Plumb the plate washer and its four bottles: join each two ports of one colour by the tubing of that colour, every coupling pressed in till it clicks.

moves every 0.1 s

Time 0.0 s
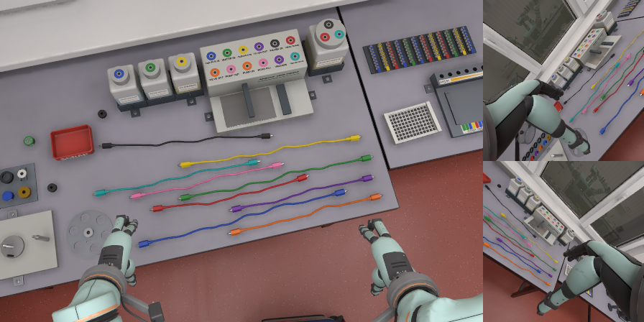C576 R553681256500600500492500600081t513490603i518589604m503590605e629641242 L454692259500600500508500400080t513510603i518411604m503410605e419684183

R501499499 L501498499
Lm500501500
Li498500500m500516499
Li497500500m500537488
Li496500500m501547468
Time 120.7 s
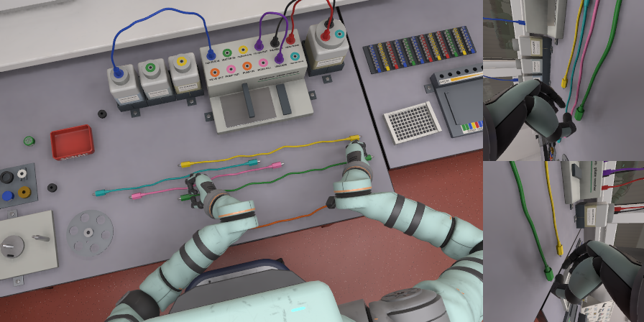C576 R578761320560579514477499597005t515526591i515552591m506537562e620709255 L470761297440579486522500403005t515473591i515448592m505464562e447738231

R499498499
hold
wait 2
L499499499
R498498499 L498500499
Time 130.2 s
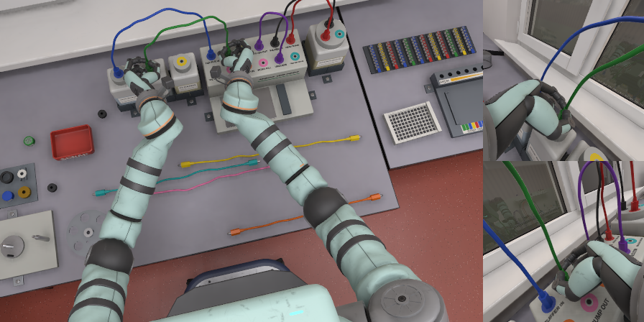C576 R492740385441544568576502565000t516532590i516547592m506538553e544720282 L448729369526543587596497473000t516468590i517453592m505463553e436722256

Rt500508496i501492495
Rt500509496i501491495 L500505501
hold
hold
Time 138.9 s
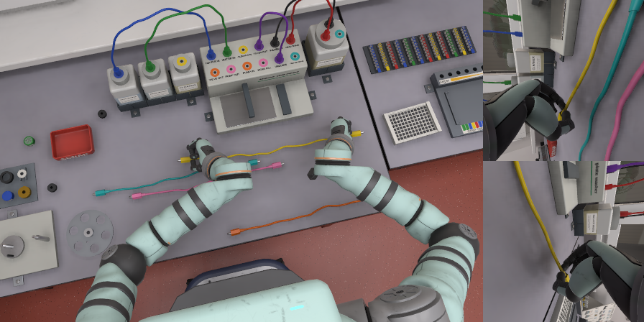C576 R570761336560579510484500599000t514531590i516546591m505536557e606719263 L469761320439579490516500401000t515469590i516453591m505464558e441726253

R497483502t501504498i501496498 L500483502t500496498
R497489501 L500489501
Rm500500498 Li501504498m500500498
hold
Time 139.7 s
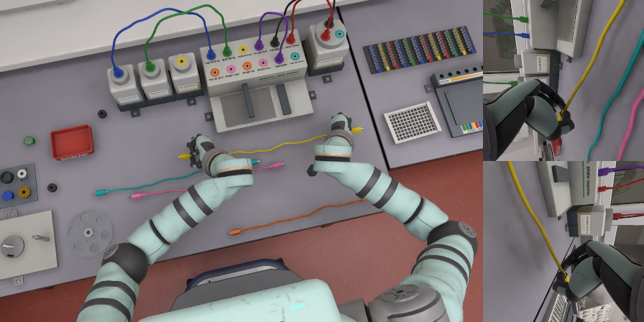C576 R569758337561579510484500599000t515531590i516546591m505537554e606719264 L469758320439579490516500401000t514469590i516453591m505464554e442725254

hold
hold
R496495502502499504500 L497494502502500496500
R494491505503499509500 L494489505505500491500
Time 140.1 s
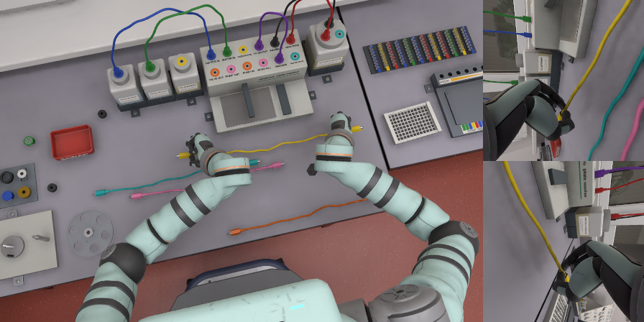C576 R568757338557581512483498599000t515531590i516546591m505537554e606719264 L469757321443581492516501401000t515469590i516453591m505463554e441725254

R491486509505500516500e508491502 L489482509508500485500e474495503
R487482513507500522500e511489502 L485476513511500480500
R485480516508500526500 L483472516513499478500
R485480517509501527500 L484471517513499477500
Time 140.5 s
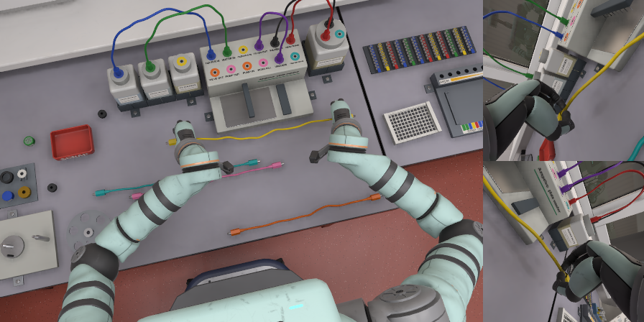C576 R561750344527594520487483598000t515531590i516546591m505537554e610715264 L463747328469595507519513403000t515469590i516453591m505463554e428723254

R485480516510503527500t501506497i501495497 L484471516514498476500
R485480516511504527500i501494497m500500499 L485472515515496477500t501495498
R483480516511506527500t501507496i501493496 L486473515515495478500t501494497i501505497e476494493
R481481515511508526500t501508496i501492496 L488474516515494478500t501495498i501504498m500499499e481495494
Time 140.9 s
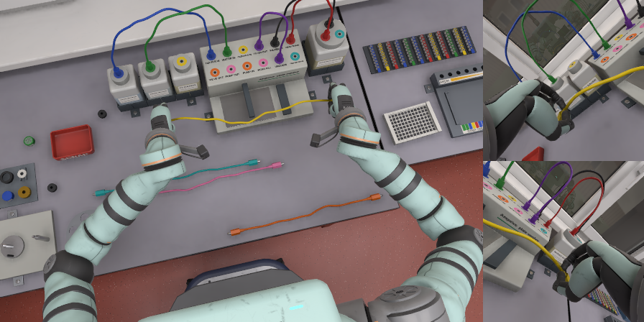C576 R553742352489593534506467594000t515531590i516546591m505537553e609717262 L458735336502596528531526409000t515469590i516453591m505463554e416721250

R477482515511509525500t501509495i501492495 L493474516514493477500i500504498e491499495
R474482515510511525500t501509496 L497475515513492478500e499503496
R472483514509512525500 L499476515513491478500t501494497i501505497e505505497
R470485514508513525500 L501478515512489478500i501506497e510506498
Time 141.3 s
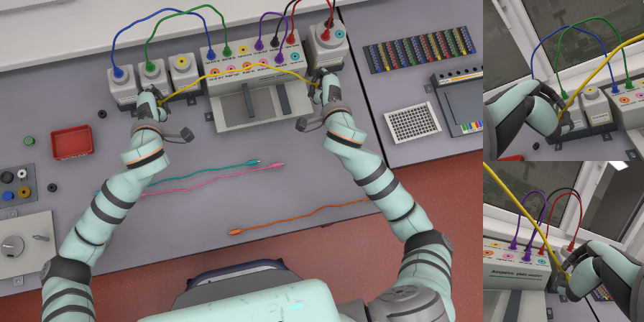C576 R541735359463578550535462586000t514532590i516546591m505537553e597727261 L458725344528583548552529420000t515469590i516453591m505462553e415722249

R469488514507514524500 L502484515511488479500t501493496i501507496
R469492514505516523500 L503490514510488479500t501492496i501508496
R468496514504517523500 L504495514509488478500t502491495
R467499513503518523500e446507506 L504498515509487479500
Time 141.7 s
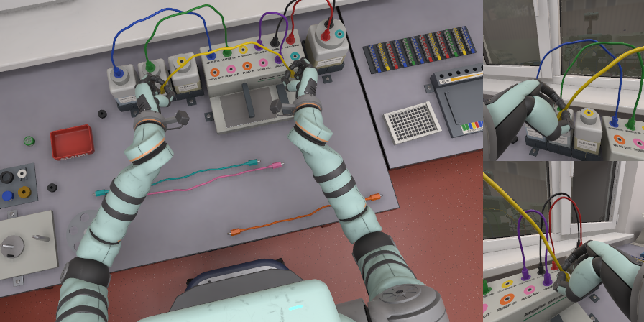C576 R527732367452559565566476571000t514532590i516546591m505537553e572736261 L460720352542563565574518435000t515468590i516454591m505462553e423725248

R466499514502519521500e455497514 L505499515507485480500t501491495e525505504
R465499516502520519500e457490521 L507500516506484482500e520498510
R465500518501520517500e455484523 L506501518505485485500t501492496i501507496e515491515
R466502519500519513500e451480523 L505502519503486488500t501493497i501506497e516490517
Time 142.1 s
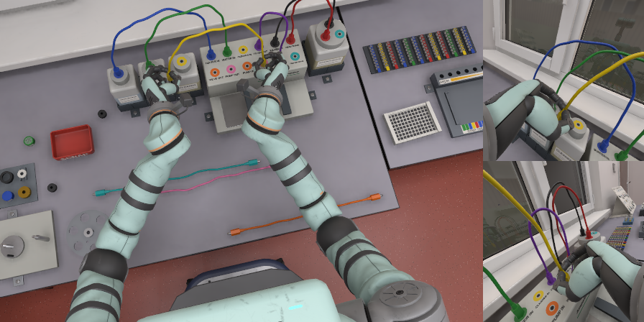C576 R511732375458545579588497548000t514532590i516546591m505537553e552732268 L462721361539547579589502455000t514468590i516454591m505462553e432725252

R471503521499513508500e459477524 L504503522501490492500t501494497i501505497e517488519
R477505523499507505500e475475527 L505505524501494495500t501493497i501506497e515486519
R485505523e486475527 L507505523t501492496i501507496
R492504520500501501500e490478522 L508504519t502491496i502508496
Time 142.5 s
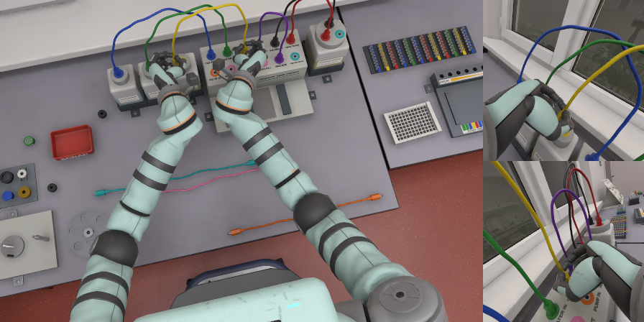C576 R502734384464543583592503539000t514532590i516546591m505537553e539722279 L464724370536543583592496462000t514468590i516454591m505462553e439720260

R496502512e494484515 L506501512t502491495i502509495
R498500506e497490509 L504500506
Rt501507496i501493496 Lt501492496i500507496
Rt501505498i501495498 Lt500495498i497504498
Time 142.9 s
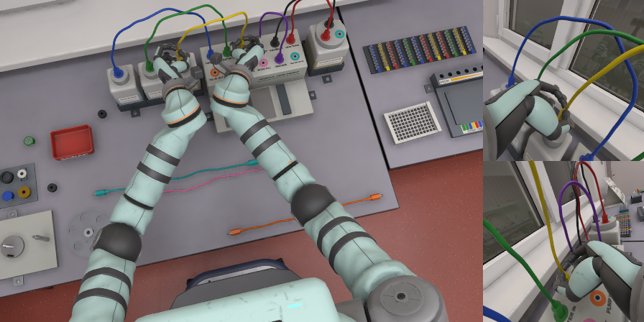C576 R501736388464543583592503539000t514532590i516546591m505537553e538718282 L466725374536543583592496462000t515468590i519454591m505462553e441717263

Rt501504498i501496498 L500498499t500496498i497503498
Li498504498
Rt501504498
Rm500500501 Lm500500501
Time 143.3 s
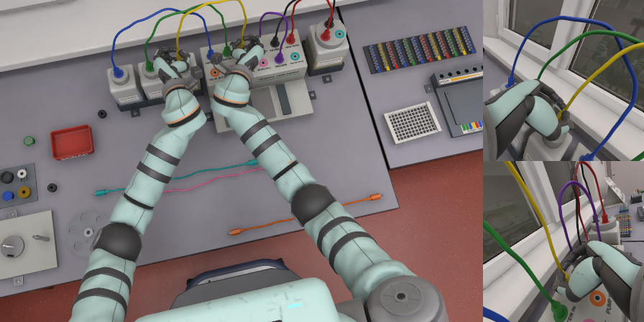C576 R501736388464543583592503539000t514531590i516546592m505537553e538718282 L466725374536543583592496462000t514468590i515453592m505462553e441717263

R501498499
L501497499
hold
hold
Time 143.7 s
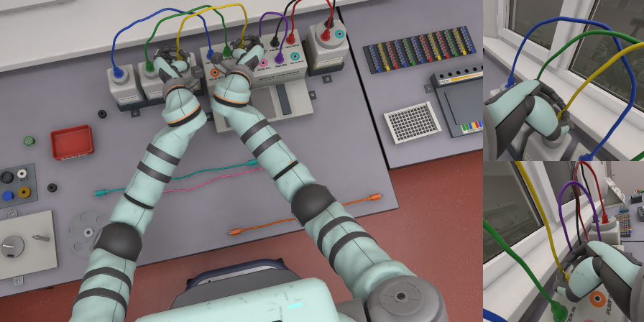C576 R501736388464543583592503539000t514531590i516546592m505537554e538718282 L466724374536543583592496462000t514468590i515453592m505462553e441717263

hold
hold
hold
hold
hold
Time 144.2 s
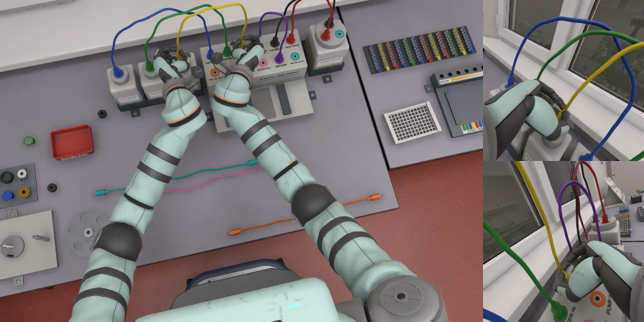C576 R501736388464543583592503539000t514531590i516546592m505537554e538718282 L466724374536543583592496462000t514468590i515453592m505462553e441717263

R503500498 L500502498
R505502497 L501505497
R504502498 L501506497
R502502499 L500506498
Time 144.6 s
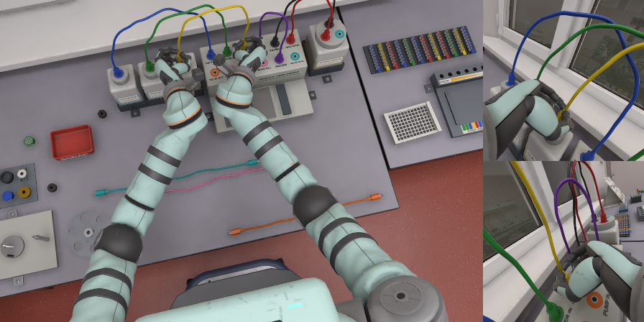C576 R502737388464543583592503539000t514531590i516546592m505537554e539719282 L466727374536543583592496462000t514468590i515453592m505462553e441717262

R501503499 L499505499
R500503499 L499504499
R499502500 L500506499t501495498i501505497
R498501500 L500507500t500494498i501506497m500500499
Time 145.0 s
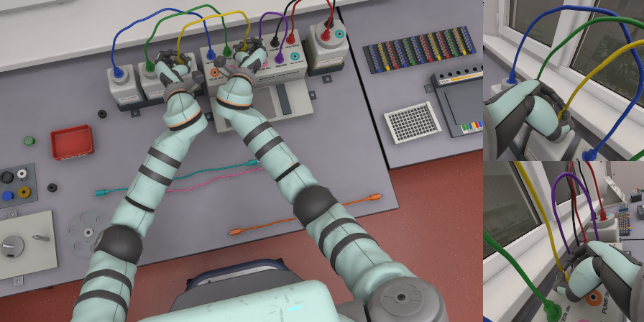C576 R502739388464543583592503539000t515531590i516546591m505537554e539718282 L466728374536543583592497462000t515468590i516453591m505462553e441718262

R499502500 L500507500t500493497i501507496
R500503501t501505498 Lt501492496i502508496
R500505501t501506497i501495497 L500505500t501491496i502509496
R500507501t501507497i501494497m500500499
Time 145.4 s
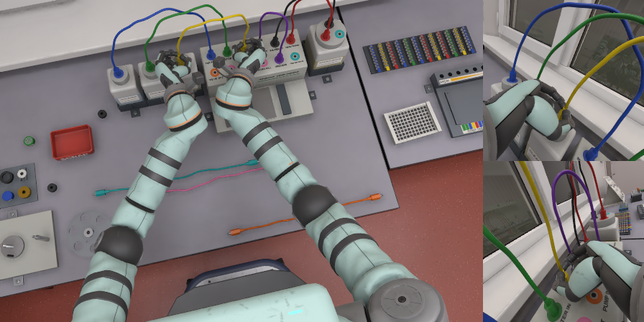C576 R502739388464543583592503539000t515531590i516546591m505537554e538718283 L466729374536543583592497462000t516468589i518454591m505462553e441717262

Rt500508497i501493497 Li500509495
Rt500508497i501492496
Rt500509496i501491495
hold
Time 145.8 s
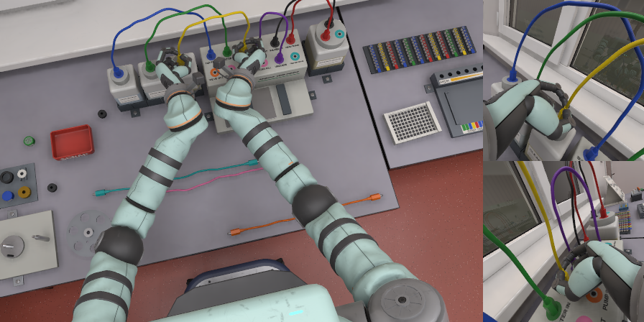C576 R502740388464543583592503539000t516532590i517546591m505537553e538717283 L466729374536543583592497462000t517468590i521454591m505462553e441717262

hold
hold
R500503501 L499506502
R499503501 L499510502
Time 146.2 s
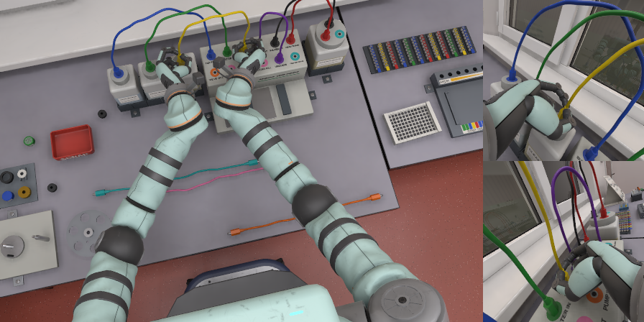C576 R502740388464543583592503539000t516532589i517546591m505537553e538717283 L466730374536543583592497462000t518468589i521454591m505462553e441717262

L499514502
R499504501 L498516502
R499507501 L498513502
R500510501 L498509501
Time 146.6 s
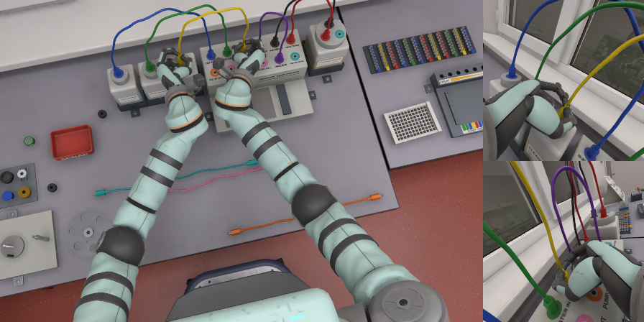C576 R502740388464542583592503539000t516532589i517546591m505537553e537717283 L466731374536542583592497462000t520467589i522453591m505462553e442717262

R500513502 L498503501
R500515502 L498496501
R500512501 L499495501
R501510499
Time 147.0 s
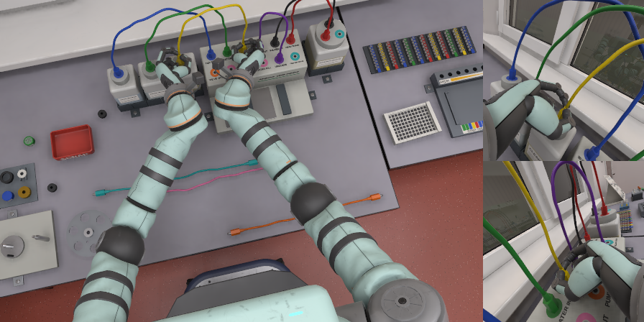C576 R501742389464542583592503539000t517532589i517546590m505537553e537716284 L466730374536543583592496462000t517468590i522454592m505462553e442717262

R501503499
R501497498
R501496498
hold
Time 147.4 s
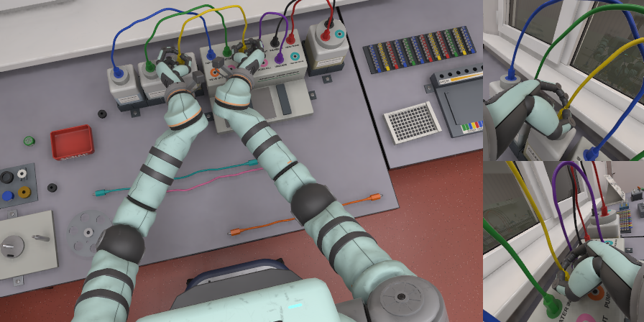C576 R502741389464544582592503539000t516532590i517546591m505537553e537718283 L466730375536543583592496462000t517468590i521455592m505462553e442718262

hold
Rt500508497i501493496
Rt500506498i500494497 Li496507496
Rt500503498i500496498m500500502 Lt499495498i496505497m500501502
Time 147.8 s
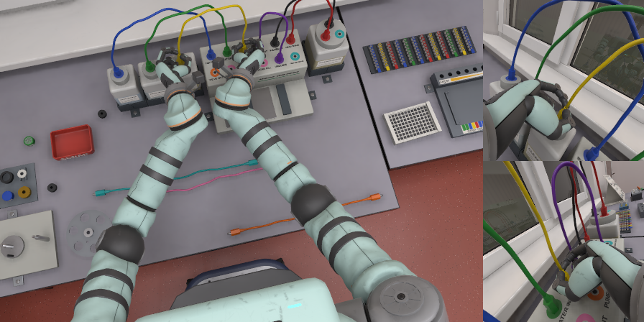C576 R502741388464543583592503539000t515532590i516546592m505537553e538718283 L466730374536543583592496462000t516468590i519454592m505462553e442718262

R500498499t500499499i499501499m500499506 Lt499501500i496499499m500502506
Rt500496500i499506500m500500507 Lt499505501i497495500m500500507
Rt500496500i499506500m500501506 Lt499505501i498494500m500500508
Rt500496501i499505500m500500505 Lt499504500i498495500
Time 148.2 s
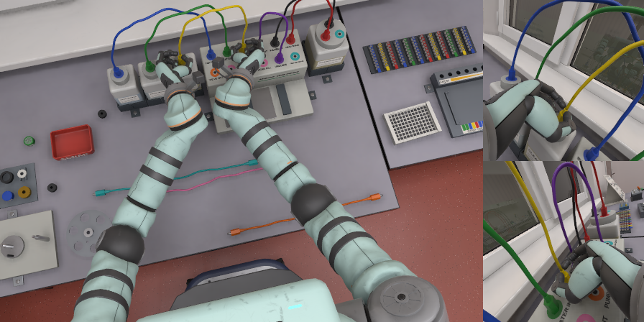C576 R502741389464543583592503539004t515528590i515551591m505537560e538717283 L466730374536543583592497462004t515472590i516449592m506463561e442718262

Rt499498500m500500502 Lt499503500i499498500
Rm500500501
Rm500500501
R501498499 L500498498t499501500
R502497497i499501501 L499497497
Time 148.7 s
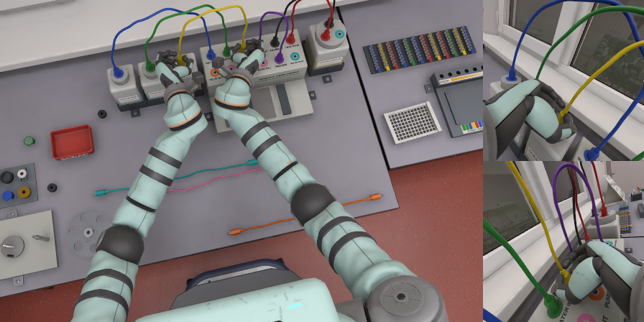C576 R502741388464543583592503539006t514526590i515552591m505537562e537718283 L466730374536543583592496462006t514475590i515448592m506463563e442718262

R504495492 L497495493t500499500
R506493486i500499500 L495492486
R508489478499499498500 L492490478499501501500e487511487
R510488471498498496500 L490490471498501503500e483513484
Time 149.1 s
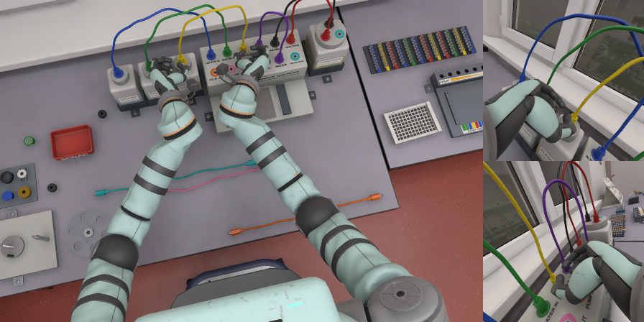C576 R505738381464545582592502540006t514526590i515552592m505537563e540724277 L463727367536545582592497461006t514474590i515448592m506463563e438722258

R510492467496495492500e515520478 L490495467495503507500
R509496467493492486500e517517480 L492502467491505512500
R508499470491489482500e517513486 L494509469488507516500
R506502472489488479500e524508495 L495513471486508519500e482503491
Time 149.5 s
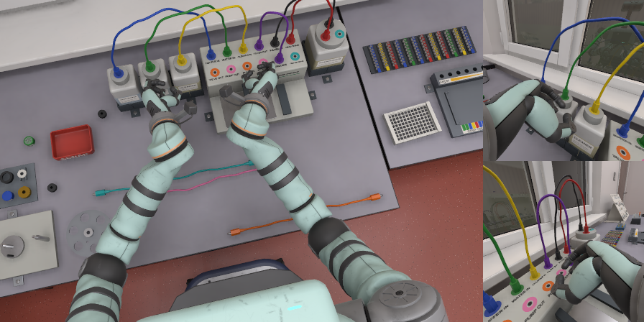C576 R509737367465561571585488552005t514526590i515552592m505537563e548732268 L460730353532562571588508453006t515474590i515448592m506463563e432727250

R504502474488487477500e530501506 L493514473485509520500
R504501475488486477500e528498507 L491514474485509520500
R504501475488486477500e518500503 L490514474485508520500
R504502475487486477500e511501500 L489512473485508520500
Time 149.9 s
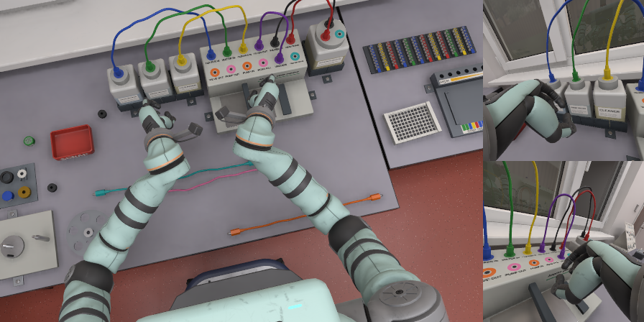C576 R511739356478582552564472571005t514526590i515552592m505537563e559732269 L455737341517584551577521439005t515474590i515448592m506463563e425728246

R504503476487487477500e507501499 L489510473485509520500
R504504476488487477500e506501498 L489509474485509519500
R504506475488487478500e505501497 L489509474485508519500
R504508474488487478500 L490509473485508520500
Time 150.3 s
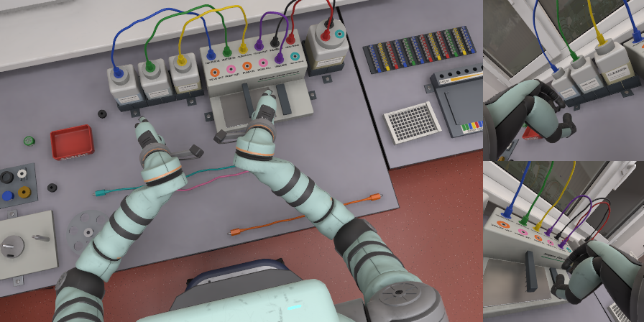C576 R513742346497593537541468585005t514526590i515552592m505537563e562733267 L451742330499595532562526426005t515474590i515448592m506463563e420728242

R504510474488486477500 L491510472485508520500
R504512474487486477500 L491512472485508519500
R504514473487487478500 L491514472485508519500
R504516473488487478500 L492516472485508520500e495502492
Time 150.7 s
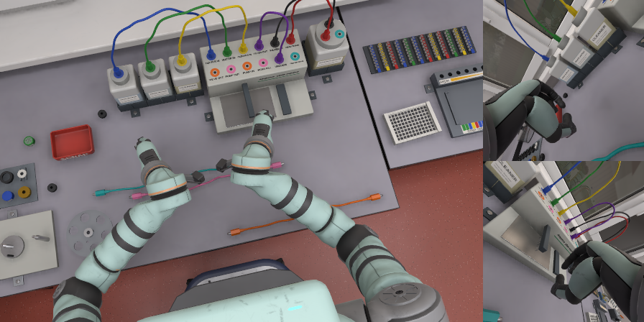C576 R516748332528594520508477597005t514526590i515552592m505537563e563735264 L445749315470595510542523412005t515474590i515448592m506463563e419730238

R505517473488487478500 L492517471485508520500e494502492
R505518473488488479500 L492518472486508519500
R504519474490489481500e503503494 L492519473487507517500
R504518475491491483500e504502494 L492518474489506514500
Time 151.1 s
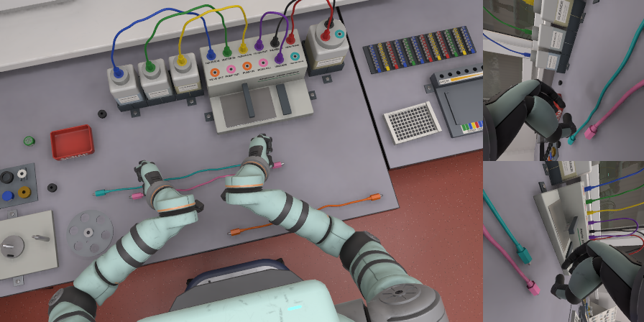C576 R519757321553583514485493599005t514526590i515552592m505537563e565736261 L441757303445584496526513404005t515474590i515448592m506463563e416731233

R503514481493494488500 L494514479492504510500
R502509487496496493500 L496510486495502506500
R502505493498498497500 L498504493
L500500498499500501500
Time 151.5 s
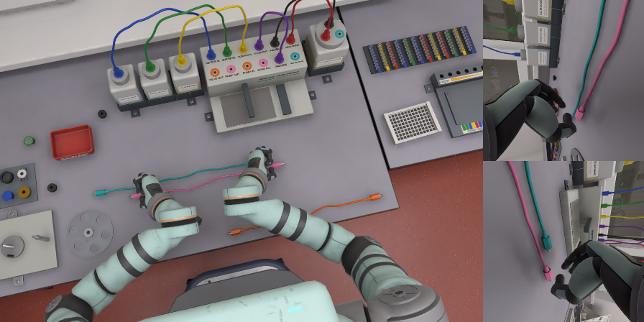C576 R521760316561578513480500598005t514526590i515552592m505537563e566737258 L439761298439579493522509403005t515474590i515448592m506463563e415732229

hold
hold
hold
R500498499
R500501499 L501502499499501499500
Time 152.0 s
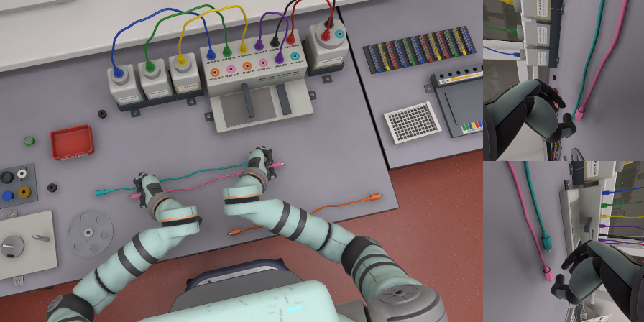C576 R521761316560579512480500598005t514526590i515552592m505537563e566737258 L439761298438578493522508403005t515474590i515448592m506463563e415732229

R500507500500499500500 L501507500496502499500
R500512500500498500500 L501512500495503499500
R500515500 L502515500495503499500
R500514499501499501500 L501513500496502499500
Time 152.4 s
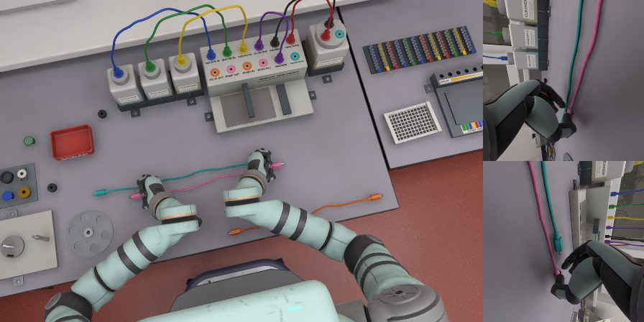C576 R520767316560579514478500598005t514526590i515552592m505537563e567737259 L440767298439579489518501402005t515474590i515448592m506463563e414731230

R500508499 L500509500
R500504499 L501504499
hold
L500500499
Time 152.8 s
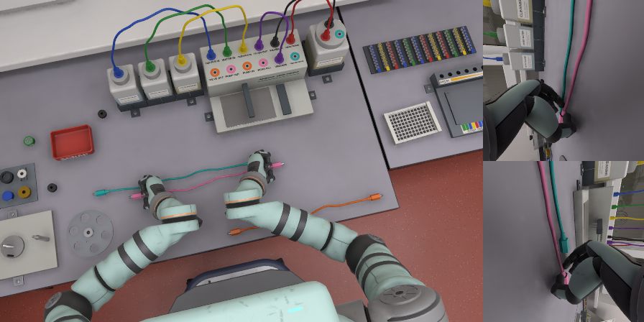C576 R520769316560579514478499597005t514526590i515552591m505537563e568737259 L440769298440579489518500402006t514474590i515448592m506463563e414731231

hold
Li500501500
Lt500498499i500502499m500500499
Rt501504501i501496501 Lt501495498i501505498m500500497
R500500499 L500501499t501492496i502508496
Ri500495500 Lt501492497i502508496m500500497
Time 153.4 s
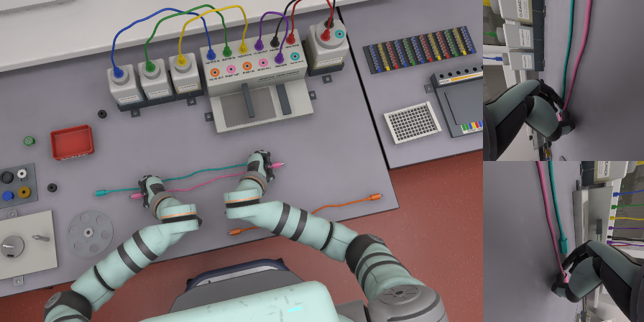C576 R520768316560579515478499597001t515529591i515550592m505537563e568737259 L440769298440579489518500402000t515468588i516451590m506463560e414731231

Rt500503500i500495500 Li501507497m500500497e497498503
R501500499t500503500i500495500 L501499498
R501499499i500497500 L500498499t500495498m500500497
R501498499t501502498i501497498m500500499 L500497499t500495498i501507498
